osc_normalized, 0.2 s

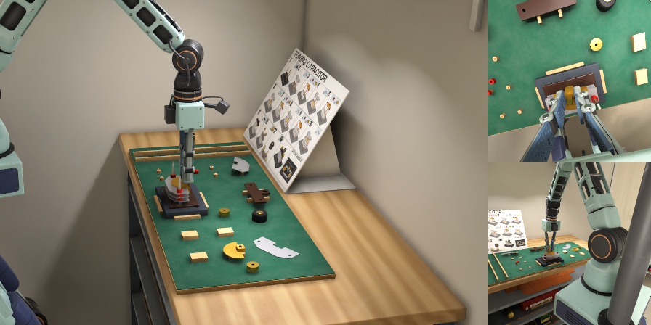R 465 -164 94, -1 0 -100, -22 -97 0, 19. Base. Camera -244 -1776 851, 44 81 -38, 89 -46 3

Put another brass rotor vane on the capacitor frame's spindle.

[-0.001, 0.000, -0.007, 0.000, 0.000, 0.000, 0.53, 0.000, 0.000, 0.000]
